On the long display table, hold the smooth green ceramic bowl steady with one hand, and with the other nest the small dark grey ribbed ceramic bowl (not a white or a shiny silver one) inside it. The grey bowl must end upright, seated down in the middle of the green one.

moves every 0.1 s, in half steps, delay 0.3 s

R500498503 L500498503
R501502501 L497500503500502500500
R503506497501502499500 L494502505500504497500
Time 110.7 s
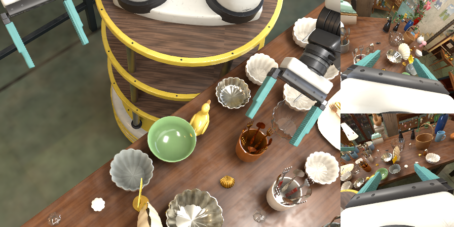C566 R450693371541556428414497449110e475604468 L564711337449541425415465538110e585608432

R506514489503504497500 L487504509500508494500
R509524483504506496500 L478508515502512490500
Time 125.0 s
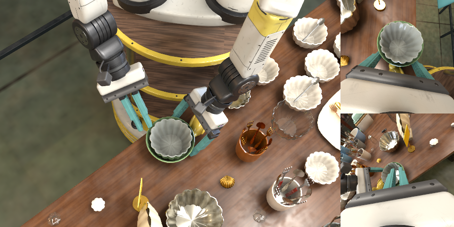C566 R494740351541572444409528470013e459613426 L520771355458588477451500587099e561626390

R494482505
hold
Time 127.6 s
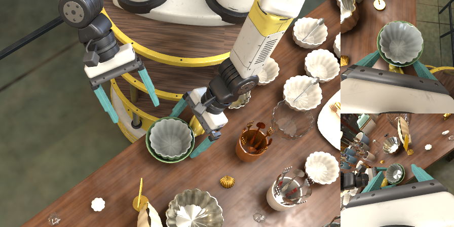C566 R490728354541573445409529470093e463607444 L519771355458588477451500587110e561626390

L501496501
L504490504
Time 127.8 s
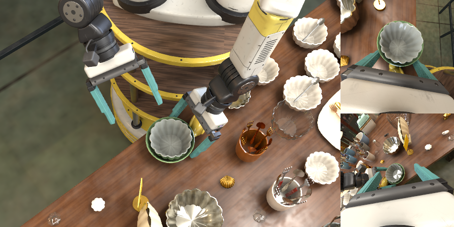C566 R490728354541573445409529470110e463607444 L519771355458588477451500587110e561626390

L511474509499500501500
L521450514497502503500
L524428514495506510500
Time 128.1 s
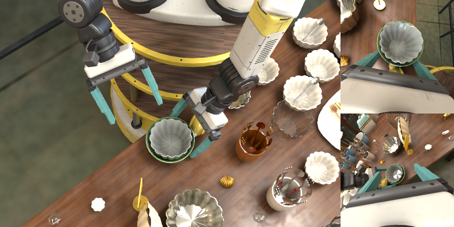C566 R490727354541573445409529470110e463607444 L520770355458588477451500587110e561626390

L521414511492512518500
L518410511491518522500
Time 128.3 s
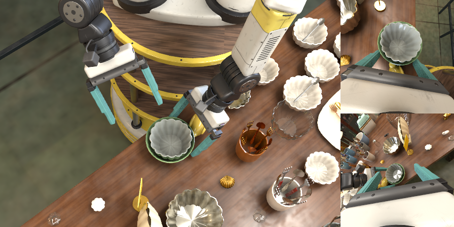C566 R490727354541573445409529470110e463607444 L520769356458588477451500587110e563624392

L514410512489520524500
L511422512491518522500
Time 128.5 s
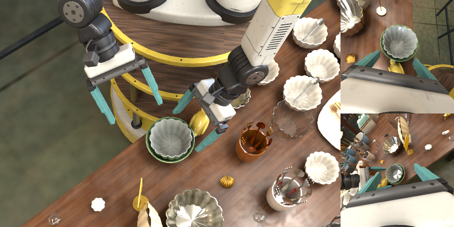C566 R490727354541573445409529470110e463607444 L523760357455586476453500588110e571619399

L509442510494514517500
L505464506497508511500
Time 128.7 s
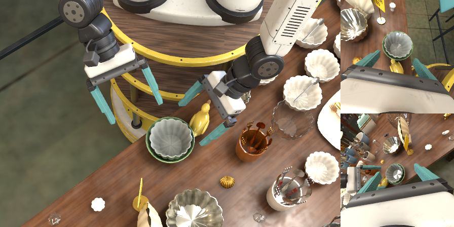C566 R490727354541573445409529470110e463607444 L525750358446581476458500591110e579615408

hold
hold
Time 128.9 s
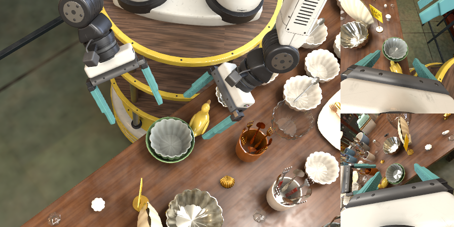C566 R490727354541573445409529470110e463607444 L527741359439575477465500594110e581613415

hold
L500498503
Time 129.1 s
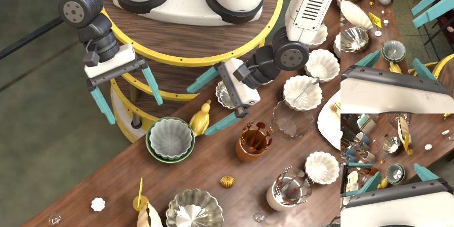C566 R490727354541573445409529470110e463607444 L527737360435572478468500595110e581612418

hold
hold
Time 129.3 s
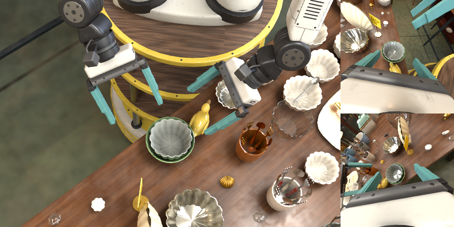C566 R490727354541573445409529470110e463607444 L527737360434572478468500595110e582612418

hold
hold
